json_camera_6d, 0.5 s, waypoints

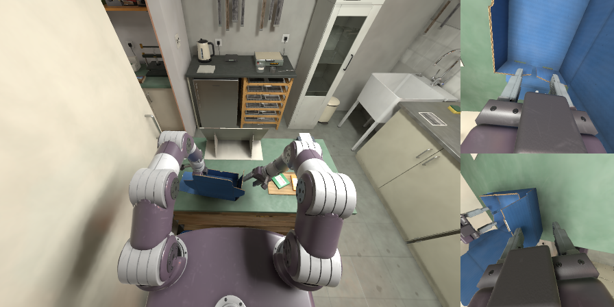R 111 159 908, -58 46 68, 80 46 37, 62. L -172 153 955, 0 63 77, -13 77 -63, 58. Base. Head 0 52. Camera 1793, 0 -62 -78
{"right": {"position": [0.111, 0.159, 0.908], "rotation": [0.144, -0.758, 0.636, 0.805, 0.464, 0.370], "gripper": 0.062}, "left": {"position": [-0.172, 0.153, 0.955], "rotation": [0.991, 0.106, -0.083, -0.135, 0.768, -0.627], "gripper": 0.058}, "base": [0.000, 0.000, 0.000], "head": [-0.001, 0.902]}

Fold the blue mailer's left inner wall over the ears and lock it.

{"right": {"position": [0.061, 0.163, 0.928], "rotation": [0.142, -0.758, 0.636, 0.806, 0.462, 0.370], "gripper": 0.067}, "left": {"position": [-0.172, 0.159, 0.959], "rotation": [0.991, 0.106, -0.083, -0.135, 0.770, -0.624], "gripper": 0.059}, "base": [0.000, 0.000, 0.000], "head": [-0.001, 0.902]}
